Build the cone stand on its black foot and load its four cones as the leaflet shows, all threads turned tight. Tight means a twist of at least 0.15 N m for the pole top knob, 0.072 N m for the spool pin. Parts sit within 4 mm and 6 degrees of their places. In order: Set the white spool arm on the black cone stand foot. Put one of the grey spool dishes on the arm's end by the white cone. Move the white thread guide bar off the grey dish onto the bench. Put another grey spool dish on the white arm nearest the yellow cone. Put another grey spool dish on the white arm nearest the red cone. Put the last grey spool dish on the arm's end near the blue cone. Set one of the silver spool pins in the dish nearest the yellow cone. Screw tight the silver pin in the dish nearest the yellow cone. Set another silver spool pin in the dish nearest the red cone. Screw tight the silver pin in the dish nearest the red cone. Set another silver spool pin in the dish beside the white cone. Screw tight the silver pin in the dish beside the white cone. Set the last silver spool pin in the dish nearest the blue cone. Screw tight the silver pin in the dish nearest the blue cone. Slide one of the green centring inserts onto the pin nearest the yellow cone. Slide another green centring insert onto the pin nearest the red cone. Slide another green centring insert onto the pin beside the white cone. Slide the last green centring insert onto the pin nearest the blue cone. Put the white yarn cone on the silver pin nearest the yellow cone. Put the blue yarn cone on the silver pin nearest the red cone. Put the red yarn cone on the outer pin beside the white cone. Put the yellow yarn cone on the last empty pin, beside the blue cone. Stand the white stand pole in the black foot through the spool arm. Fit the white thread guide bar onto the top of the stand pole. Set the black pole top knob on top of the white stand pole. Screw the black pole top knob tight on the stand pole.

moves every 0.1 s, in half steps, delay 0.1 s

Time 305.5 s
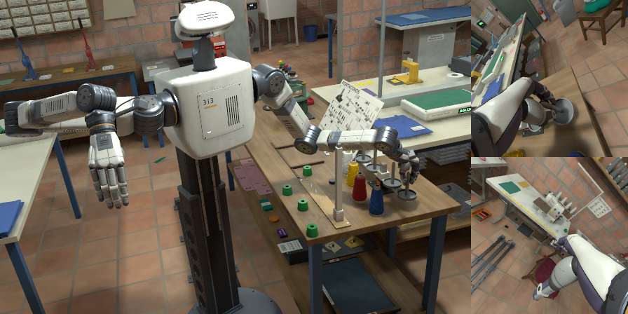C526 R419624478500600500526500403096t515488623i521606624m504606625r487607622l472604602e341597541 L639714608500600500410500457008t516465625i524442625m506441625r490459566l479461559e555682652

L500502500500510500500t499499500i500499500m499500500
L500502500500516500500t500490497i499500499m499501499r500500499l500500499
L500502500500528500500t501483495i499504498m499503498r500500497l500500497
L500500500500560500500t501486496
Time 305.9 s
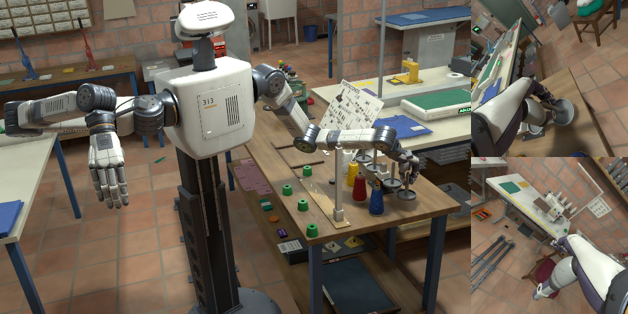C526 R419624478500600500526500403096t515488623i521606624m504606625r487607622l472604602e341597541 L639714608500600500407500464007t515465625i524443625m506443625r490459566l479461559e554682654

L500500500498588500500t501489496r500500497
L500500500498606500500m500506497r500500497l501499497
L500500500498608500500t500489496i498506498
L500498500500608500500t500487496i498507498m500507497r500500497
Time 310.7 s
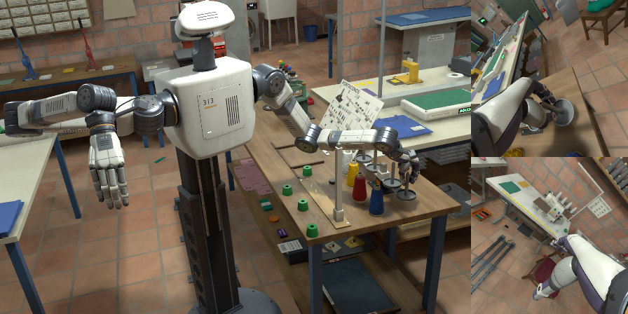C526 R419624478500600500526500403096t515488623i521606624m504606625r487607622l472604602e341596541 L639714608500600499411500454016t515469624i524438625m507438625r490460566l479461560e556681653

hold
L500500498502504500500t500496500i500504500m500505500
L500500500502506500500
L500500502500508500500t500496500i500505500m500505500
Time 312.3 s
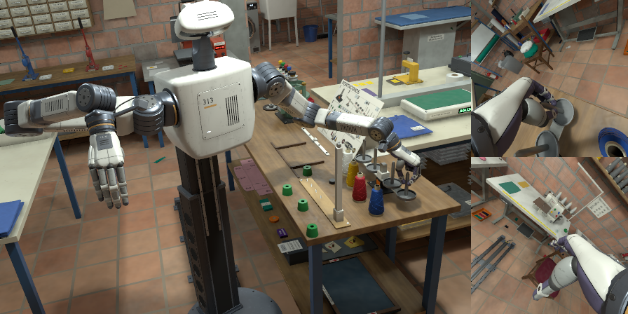C526 R419624478500600500526500403096t515488623i521606624m504606625r487607622l472604602e341596541 L638714608500600500417500556004t517465624i524446625m506446625r490460561l479460555e561658680

L502500502500592500500l500500498
L502500502498594500500r500499497l500500498
L502500502498596500500l500500498
L500500500498600500500
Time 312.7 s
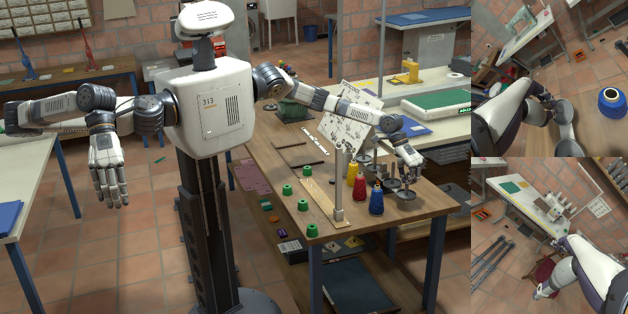C526 R419624478500600500526500403096t515488623i521606624m504606625r487607622l472604602e341596541 L639714608500600501459499591003t517464624i524446625m506446625r490460559l479460553e568651680

L500500500500606500500
L500500500500608500500t498486495r499499499l500499499
L502498500500608500500
L500500500500606502500
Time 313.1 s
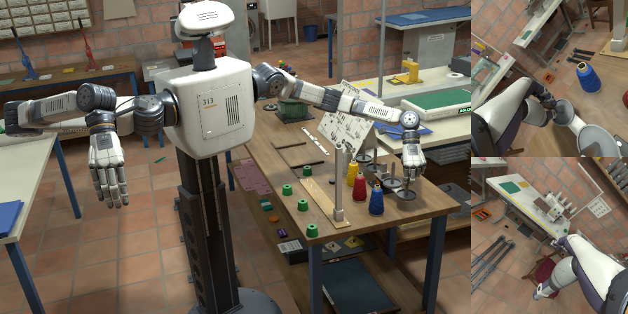C526 R419624478500600500526500403096t515488623i521606624m504606625r487607622l472604602e341596541 L639714608501600500526500597003t517464624i524446625m506446625r490459557l479459552e579650668

L502498500502606500500t497486495r500498499
L500498500502598500500
L500498500500566500500
hold
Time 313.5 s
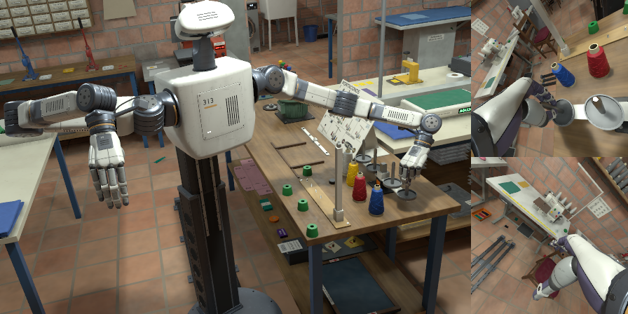C526 R419624478500600500526500403096t515488623i521606624m504606625r487607622l472604602e341596541 L639714608500600499586500552003t516464624i524446625m506446625r490457556l478459551e590649646

hold
L500500498502500500500
Lt496491497i499505498m500506497
hold
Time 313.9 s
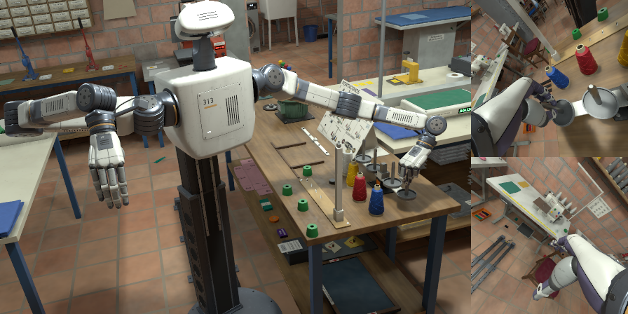C526 R419624478500600500526500403096t515488623i521606624m504606625r487607622l472604602e341596541 L639714608500600499589500546003t516464624i524446625m505446625r490457556l478459551e590649645

Li499504498
L500500500500498500500t499495499i499502500m500503499
L500498500500494500500t501500500i500499500m500499500
L500498500500488500500t501502500i500498500m500498500
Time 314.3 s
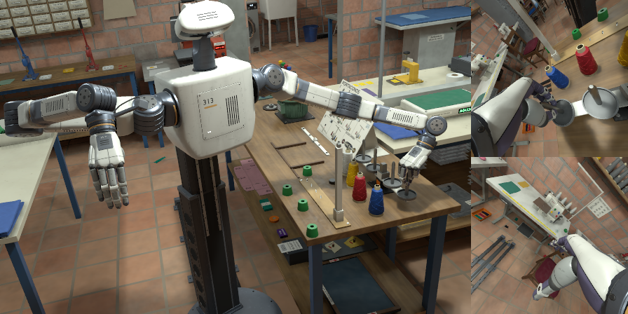C526 R419624478500600500526500403096t515488623i521606624m504606625r487607622l472604602e341596541 L639714608500600500588500547004t516466624i524446625m506446625r490457556l478459551e590649646

L500500500500478500500t500504500i500495500m500496500
L500502500500456500500i500496500m500496500
L500502500500424500500
L500500502500402500500t499499500i500496500m500496500r500501502l501502502
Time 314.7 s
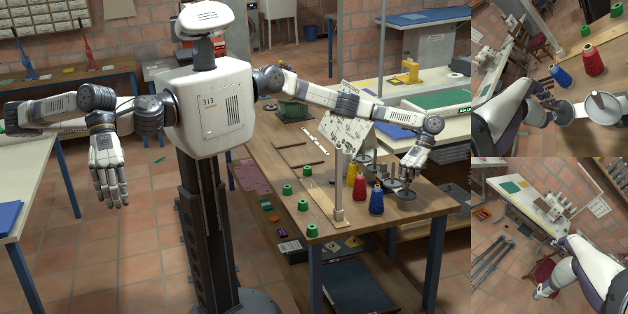C526 R419624478500600500526500403096t515488623i521606624m504606625r487607622l472604602e341596541 L639714608500600500576500565012t516469624i524441625m506441625r490457556l478459551e587650654

L498498502500394500500t499499500r500502506l500502505
L500498500500392500500r500502504l501502505
L500500500500392500500r500502507l500501503
L500500500500392498500m501499500l500500502
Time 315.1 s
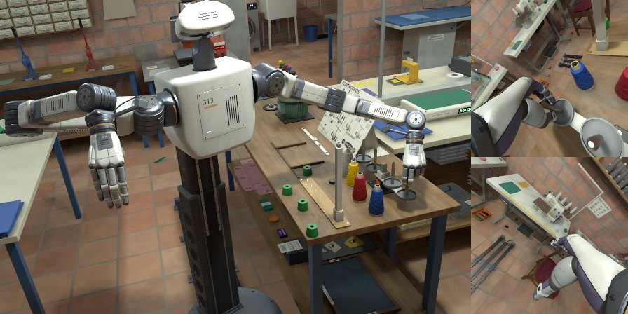C526 R419624479500600500526500403096t515488623i521606624m504606625r487607622l472604602e341596541 L639714608500600501525499597015t515469624i524438625m506438625r490459560l478461555e579649668

L500500500498398498500r500501505l500500502
L498500498498404498500r500500502e445522541
L500500498498408500500r500500501l501500502e437560514
L500500500500406500500e438576493
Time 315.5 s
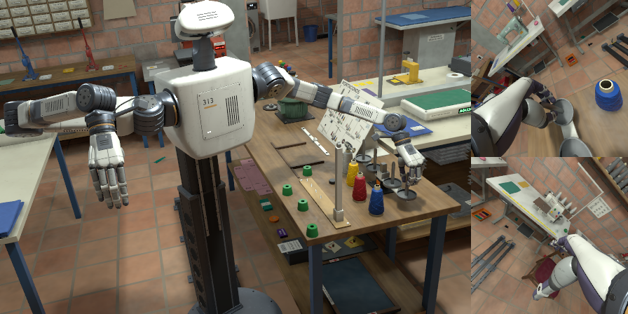C526 R419624478500600500526500403096t515488623i521606624m504606625r487607622l472604602e341597541 L638714608500600500451500587016t515469624i524438625m507437625r490460566l478461558e565653681

L502500500500402500500l500500502
L500500500500396500500l500500501
L500502498500388500500
L500502500502386500500
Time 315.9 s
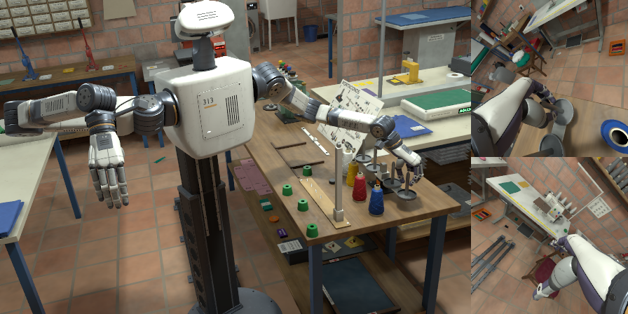C526 R419624478500600500526500403096t515488623i521606624m504606625r487607622l472604602e341596541 L638714608500600499407500538016t515469624i524438625m507437625r490460566l478461560e556669674

L502502498502386500500
L502502498502388502500
L500500498502414502500
L498502498502454502500
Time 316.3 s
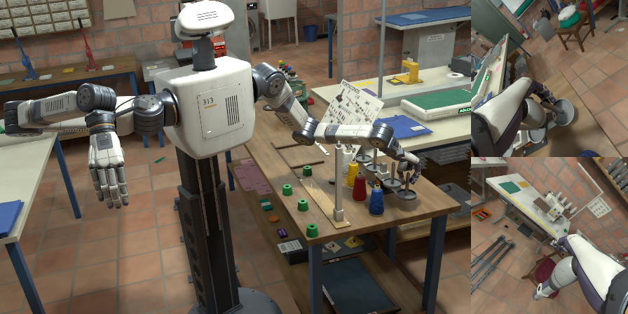C526 R419624478500600500526500403096t515488623i521606624m504606625r487607622l472604602e341596541 L639714608501600499407500464016t515469624i524438625m507437625r490460566l479461560e555681654

L498502500
hold
hold
hold
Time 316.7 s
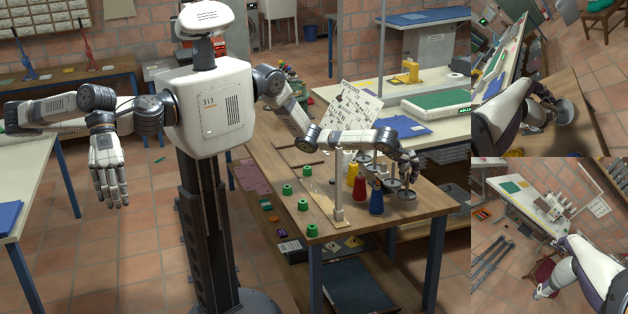C526 R419624478500600500526500403096t515488623i521606624m504606625r487607622l472604602e341596541 L639714608501600500411500454016t515469624i524438625m507437625r490460566l479461560e556681652

Lt500499500i500501500m500501500
L500500498500502500500t500495500i500505500m500505500
L500500500500506500500
L500500500500508500500t500495500i500505500m500505500
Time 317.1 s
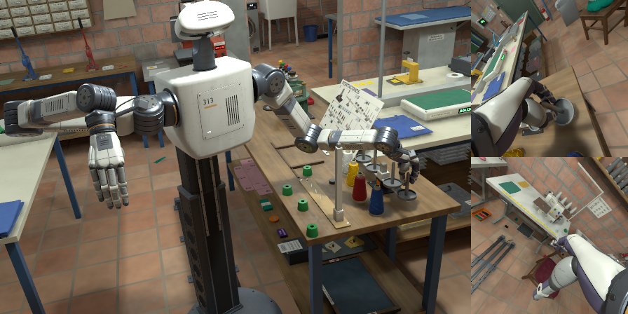C526 R419624478500600500526500403096t515488623i521606624m504606625r487607622l472604602e341596541 L639714608500600500411500455011t515466624i524440626m507440625r490460566l479461560e556681653

L500500502500510500500t500499500i500505500m500505500
L500500500500508500500t499500500i500506500m500501500
L500502500500510500500t500496499i500502499m500502499
L500502500500516500500t501488496i499503498m499504497r500500499l500500499
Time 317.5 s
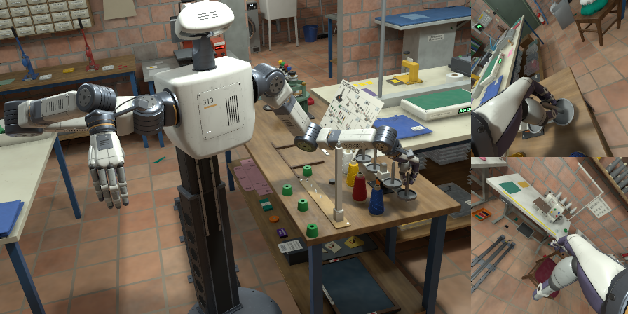C526 R419624478500600500526500403096t515488623i521606624m504606625r487607622l472604602e341596541 L639714608500600500408500460007t515466625i524445626m507443626r490460566l479461560e555681654

L500502502500530500500t502482494i498504497m499507496r500500497l501500497
L500500502500558500500t501486495m499506497
L500500502500588500500t500488496r500500497
L500500500500606500500t500487496i499507498r500500497l501499497
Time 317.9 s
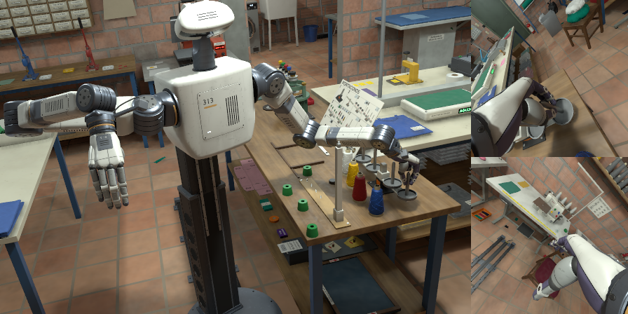C526 R419624478500600500526500403096t515488623i521606624m504606625r487607622l472604602e341596541 L639714608500600500401500487004t516463624i523444625m506444625r490460563l479461557e554676665

L500500500500610500500t500486495i499508497m500507497
L500500500498606500500t500484494i498509497m500508497r500500497
L500498500498602500500i498508497r500500497l500500498
L502498500498598500500l500500498
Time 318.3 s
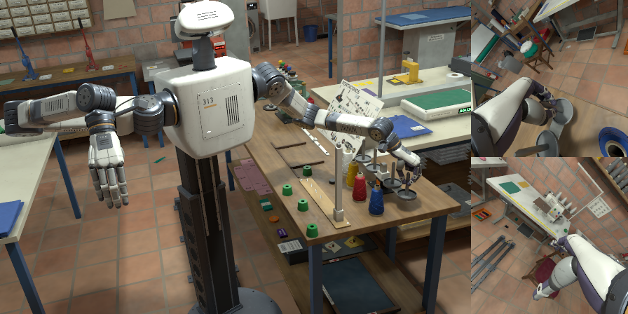C526 R419624478500600500526500403096t515488623i521606624m504606625r487607622l472604602e341596541 L638715608500600501417499555003t516463624i524445625m506444625r490460560l479460554e560660680

L502498500498594500500t499484494r500499498l500500498
L502500500498594500500e547470481
L502500498500598500500
L502500498500604500500i498507497r499499499l500499499
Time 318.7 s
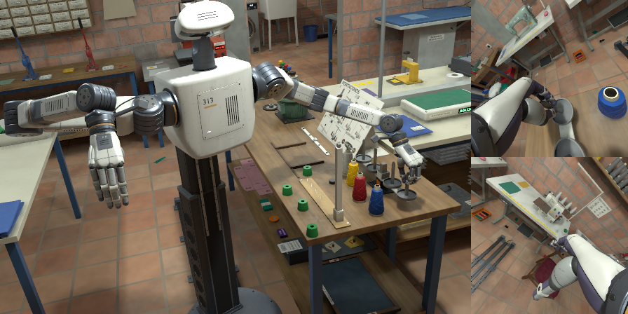C526 R419624478500600500526500403096t515488623i521606624m504606625r487607622l472604602e341596541 L638715608500600500466500594003t516463624i524445625m506444625r491459558l479460552e570652678

L502498498500608500500
L502498498498608500500
L502498498500608500500t498484494r500499499l500499499
L502498498500608500500
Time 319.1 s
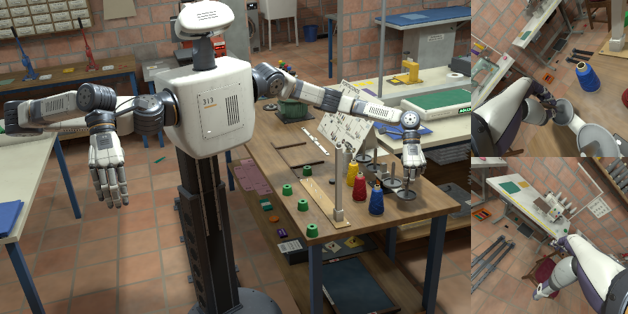C526 R419624478500600500526500403096t515488623i521606624m504606625r487607622l472604602e341596541 L639715608500600500527500596003t516463624i524445625m506444625r490459557l479459551e579650668

L502498498502608500500
L500498498502596502500
L500498498502562502500
L500498498
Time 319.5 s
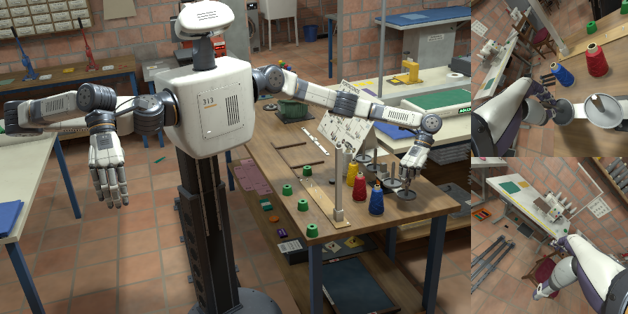C526 R419624478500600500526500403096t515488623i521606624m504606625r487607622l472604602e341596541 L639714608500600499586500551003t516463624i524445625m506444625r490458556l478458551e590649646

hold
hold
Lt497486495i499506498m500506497r500499499
Lt497491497i499504499m500504498
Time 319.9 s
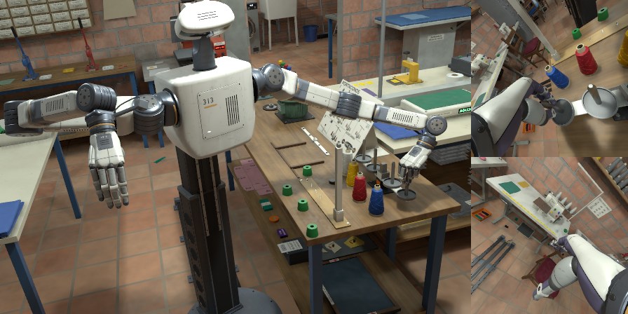C526 R419624479500600500526500403096t515488623i521606624m504606625r487607622l472604602e341596541 L639714608500600500588500547003t516463624i524445625m506444625r490458556l478458551e590649645

L500500498500498500500t499497499i500501499m500501499r499500500
L500500498500492500500t500501500i500499500m500499500r500501501
L500498498500482500500t500503500i500497500m500497500
L500500498500468500500t500505500i500495500m500495500
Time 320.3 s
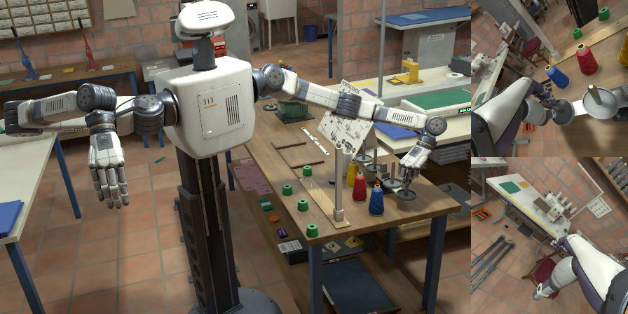C526 R419624478500600500526500403096t515488623i521606624m504606625r487607622l472604602e341596541 L639714608500600500587500550006t517464624i524443625m506443625r490458556l478458551e590649646

L500500500500440500500m500496500
L500502502500414500500
L501500504500398500500m500499500r500501502l500501502
L498498502500394500500t499500500l500502505
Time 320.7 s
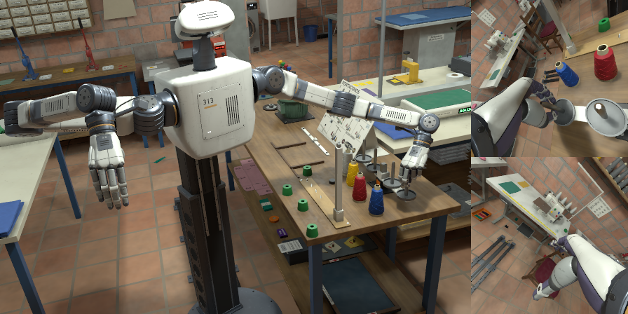C526 R419624478500600500526500403096t515488623i521606624m504606625r487607622l472604602e341596541 L639715608500600500558500582014t516468624i524439625m506438625r490458557l478458551e584650661

L500498500500390500500i499499500r500501506l500501504
L500498500500390500500r500501504
L500500500500394498500i500499500l501502503
L498500500500398498500r500500502l501502503e445506555
